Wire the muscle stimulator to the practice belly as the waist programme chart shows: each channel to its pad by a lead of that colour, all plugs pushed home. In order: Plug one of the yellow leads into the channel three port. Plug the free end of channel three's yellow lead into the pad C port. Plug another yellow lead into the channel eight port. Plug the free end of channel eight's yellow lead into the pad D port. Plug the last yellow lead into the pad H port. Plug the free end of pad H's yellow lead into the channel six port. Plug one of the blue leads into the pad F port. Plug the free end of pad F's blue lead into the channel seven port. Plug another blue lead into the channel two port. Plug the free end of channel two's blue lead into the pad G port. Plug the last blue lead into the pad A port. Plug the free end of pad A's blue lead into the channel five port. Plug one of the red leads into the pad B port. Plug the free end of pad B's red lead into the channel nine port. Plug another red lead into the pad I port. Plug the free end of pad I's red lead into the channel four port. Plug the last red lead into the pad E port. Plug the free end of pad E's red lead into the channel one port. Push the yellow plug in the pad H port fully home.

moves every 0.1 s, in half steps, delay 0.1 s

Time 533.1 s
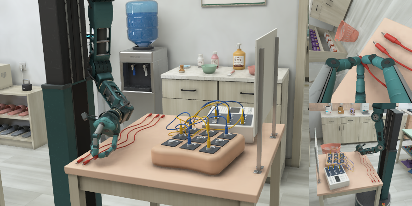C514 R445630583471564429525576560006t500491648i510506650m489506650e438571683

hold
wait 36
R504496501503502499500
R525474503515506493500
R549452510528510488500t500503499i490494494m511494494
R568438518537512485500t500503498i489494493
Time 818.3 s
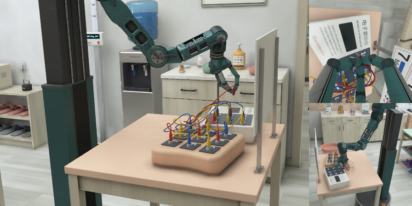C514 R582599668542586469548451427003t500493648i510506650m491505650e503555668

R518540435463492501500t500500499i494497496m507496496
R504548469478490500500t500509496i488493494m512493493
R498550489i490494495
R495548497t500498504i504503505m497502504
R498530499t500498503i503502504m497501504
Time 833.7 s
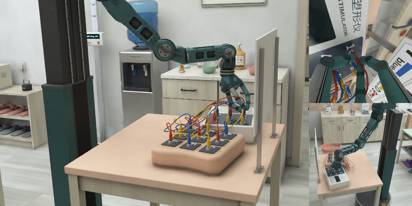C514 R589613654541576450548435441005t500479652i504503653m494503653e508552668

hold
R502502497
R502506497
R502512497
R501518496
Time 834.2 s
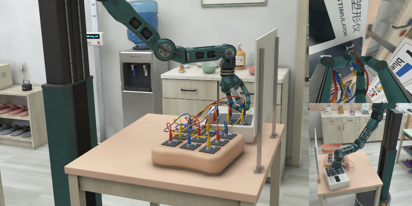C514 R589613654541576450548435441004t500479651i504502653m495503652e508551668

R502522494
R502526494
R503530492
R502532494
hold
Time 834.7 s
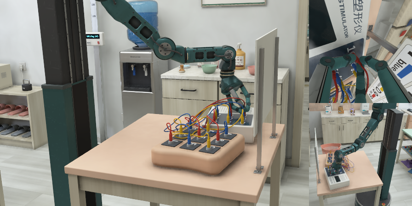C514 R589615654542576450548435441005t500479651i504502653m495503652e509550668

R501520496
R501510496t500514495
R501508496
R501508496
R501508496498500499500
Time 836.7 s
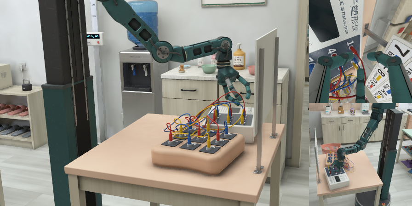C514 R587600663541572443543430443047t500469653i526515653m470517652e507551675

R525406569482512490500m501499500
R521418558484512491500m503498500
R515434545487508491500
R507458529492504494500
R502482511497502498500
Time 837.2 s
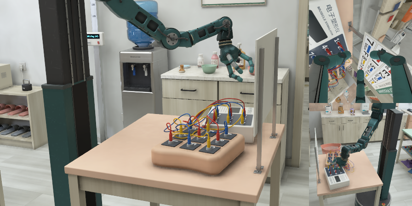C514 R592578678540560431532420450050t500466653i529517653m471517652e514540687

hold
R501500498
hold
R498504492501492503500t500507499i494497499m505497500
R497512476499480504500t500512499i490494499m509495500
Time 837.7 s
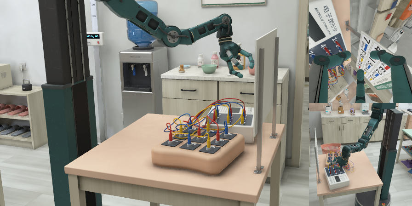C514 R592577679540559430532419450050t500467653i529517653m471517652e514541687

R496520456499466509500t500509500i493496500m508496500
R496524439499454512500t500504499i494497498m505497498
R496528424499444512500t500501500i499499500m501499500
R490532415499436512500t500501500i498499500m502499500
R483532413498430513500t500507498i492495497m508495497
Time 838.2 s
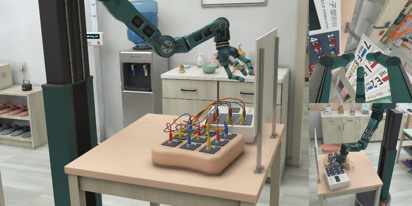C514 R592583665559563449555423468030t500477652i520512652m479512652e505554673

R476528415498428513500t500501500i499500500m501500500
R471524416499428512500t500502499i498499499m502499499
R463520416498428510500t500505498i493496497m506496497
R458516417499428509500t500500501i500500501m500500501
R449512419499428509500t500504499i495497498m505497498
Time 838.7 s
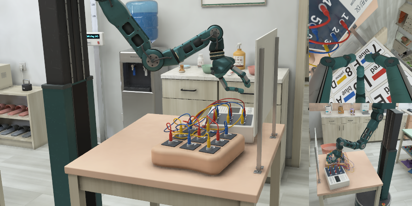C514 R584590643571570493570430512017t500482650i514508650m485509650e494562656

R441506420497426508500t500496502i505503503m496503503
R435502421497426508500
R427502423497428508500
R420502425497428508500
R414504428499428509500
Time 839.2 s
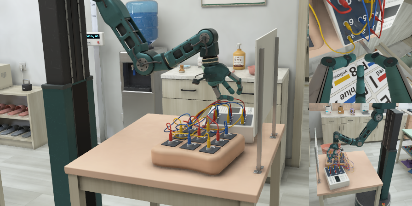C514 R567591623556575535552435555024t500479652i517510652m482510652e490561640

R410508430499426509500
R403514433499426509500
R399520435499428509500
R399526439500428510500
R402534444500428510500
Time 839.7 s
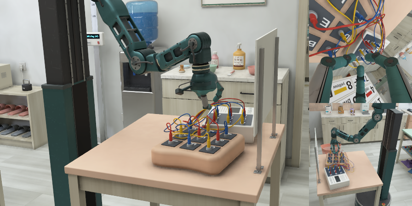C514 R538596604512577562507437577025t500479652i518510652m482510652e487557627

R415536453502430508500
R434536469502436508500
R457530485501446506500
R478522497501456503500
R492512504502470501500
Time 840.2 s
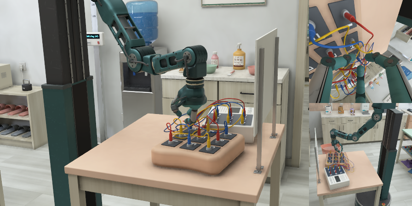C514 R522604597477576561473435571025t500479652i518510652m482510652e487554623

hold
hold
hold
R495512507
R494522513
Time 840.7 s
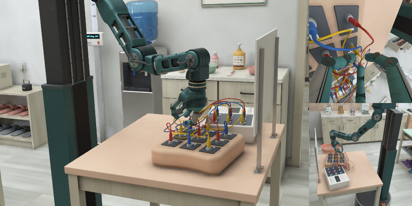C514 R521605597471575559467434568025t500479652i518510652m482510652e487555624

R491524516
R493522514498500499500
R491524516
R493524514
R496516509
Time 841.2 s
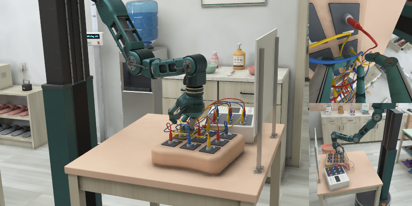C514 R519611601471576558466435568025t500479652i518510652m482510652e484558627

Ri498499500m502499500
Ri496498500m504498500
hold
Ri496497500m504498500
Ri496497500m504498500
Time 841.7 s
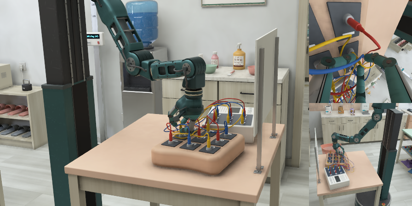C514 R519612601471576558466435568020t500479652i515508652m485509652e484559628

Ri496497500m504498500
Ri495497500m504497500
Ri495497500m504497500
Ri495497500m504497500
Ri495497500m505497500
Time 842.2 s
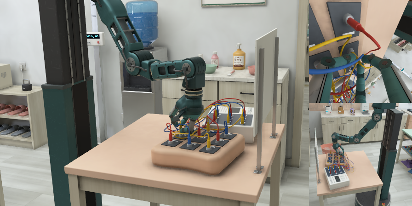C514 R519612601471576558466435568011t500479652i508505653m490506653e484559628

Ri495497500m505497500
Ri494497499m503498499
Rt500504499i494496496m506496496
Rt500508497i490494493m511494493
Rt500509497i489494492m512493493
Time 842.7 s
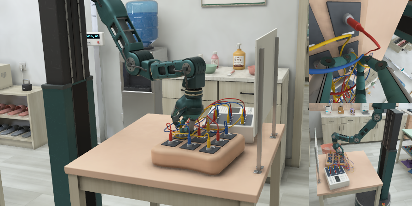C514 R519612602471576558466435568007t500479652i505503653m493504653e484559628

Rt500509497i488493492m512493493
Rt500510497i488493492m513493492
Rt500511496i487492491m514492491
Ri486492490m515492490
Rt500512495i485491489m516491489
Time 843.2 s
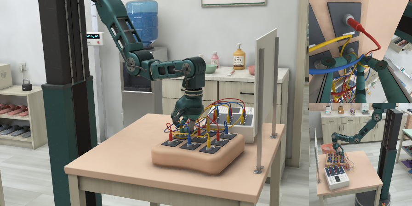C514 R519613601471576558466435568005t500480652i504502653m494504653e484559628

R498502506t500513495i484491489m517490489
R497504508502500501500t500514494i483490488m517490488
R497510508t500515494i482490487m518489487
R497516508t500515493i481489486m519489486
R496520509
R495520511
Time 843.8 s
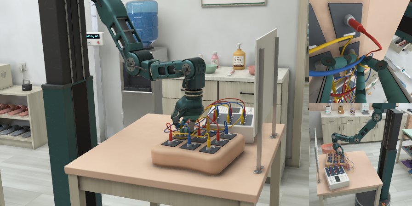C514 R519614601472577557466436569004t500481651i504502652m494503652e484559628

R495524511
R495528511
R496530509
R496528509
R497520508
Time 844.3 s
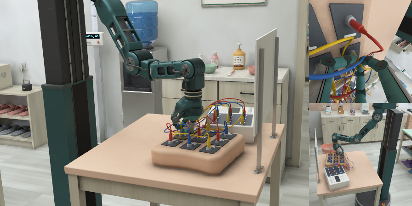C514 R519614601472577557465436569003t500481650i504502652m494503652e484558628

R496514509
R496512509
hold
hold
hold
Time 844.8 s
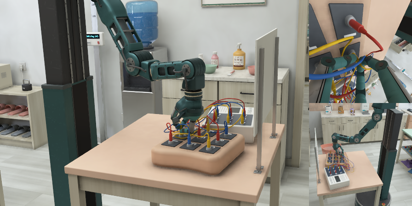C514 R519614601472577557466436569003t500481651i504502652m494503652e484559628

Rt500511496i488493491m512493491
Rt500505499i502501497m499500497
Rt500501501i511506500m491505500
Rt500500502i513507501m490506501
Ri512507501m490506501
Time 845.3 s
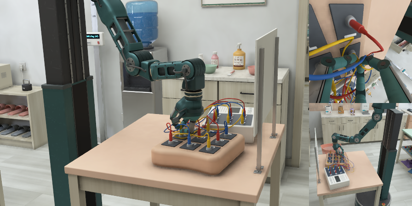C514 R519615601472577557466436569010t500482651i509505651m489506651e484559628

R497502508t500499502i506503501m494503501
R500490500i501501501m498501500
R505478493m501499500
R509468484
R510468478
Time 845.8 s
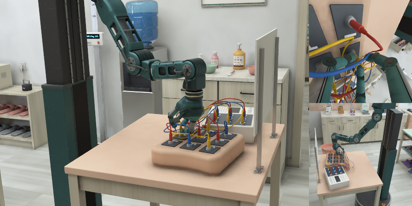C514 R520612600471576558466435568023t500480653i517510653m483510652e485557626

R507480486
Rt500501499
R500498500
hold
R499498497t500497500i502501500m498501500
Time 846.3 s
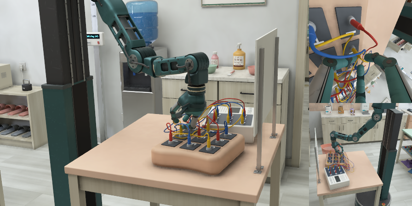C514 R521608598471576558466435568021t500481652i516510653m484509652e486555624

R503482485499502494500t500492500i507504499m493504500
R504462469499504487500t500486500i511507499m488507500
R503438453500504478500t500488500i511506500
R501422442501504474500
R502414438499506470500
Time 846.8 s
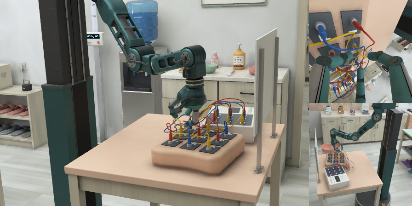C514 R522599591481579559461439569046t500468652i527515652m473515652e485553618

R501414442498506472500
R499428453497504476500
R500448466498504482500
R500472483
hold
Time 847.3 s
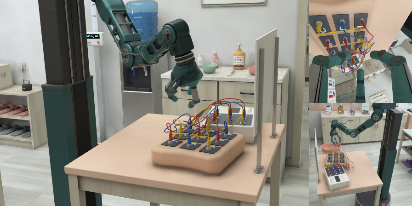C514 R523580578501582557452450572049t500467652i529517653m472516652e482548610

hold
hold
R500500500
hold
hold
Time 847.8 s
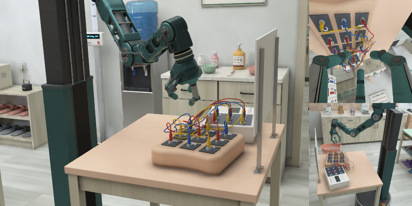C514 R523580578501582558452450572049t500467652i529517653m472516652e482548610

hold
hold
hold
hold
hold
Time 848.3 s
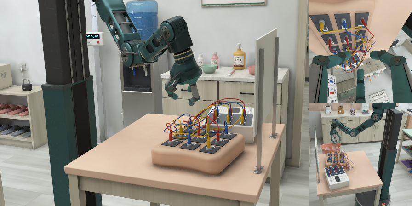C514 R523580578501582558452450572049t500467652i529517653m472516652e482548610

done
